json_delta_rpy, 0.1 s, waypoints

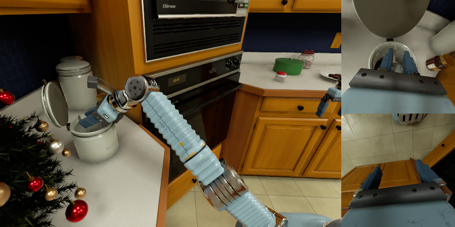R 424 -202 926, 0 0 -100, 0 100 0, 94. L 191 801 1039, 14 84 -53, 99 -7 15, 30. Camera -270 540 1335, 86 0 -51, 0 -100 0

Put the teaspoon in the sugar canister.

{"right": {"position": {"x": 0.1, "y": 0.1, "z": 0.0}, "rotation": {"roll": 0.1, "pitch": -0.1, "yaw": 0.0}}, "left": {"position": {"x": 0.0, "y": -0.3, "z": 0.2}, "rotation": {"roll": 0.6, "pitch": -0.5, "yaw": 0.1}}}
